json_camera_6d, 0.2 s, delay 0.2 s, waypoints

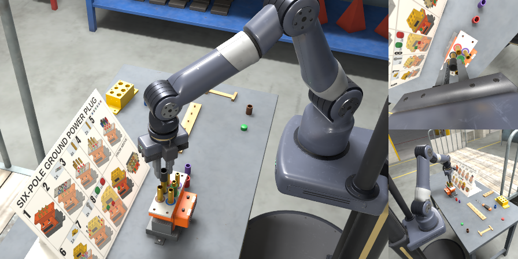R -76 101 1189, -4 74 68, 87 -30 39, 20. Base. Camera 1893, 4 -74 -68
{"arm": {"position": [-0.076, 0.101, 1.189], "rotation": [-0.489, -0.604, 0.629, 0.871, -0.305, 0.385], "gripper": 0.020}, "base": [0.000, 0.000, 0.000]}

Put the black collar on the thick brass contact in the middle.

{"arm": {"position": [-0.076, 0.105, 1.192], "rotation": [-0.499, -0.596, 0.629, 0.866, -0.313, 0.391], "gripper": 0.016}, "base": [0.000, 0.000, 0.000]}
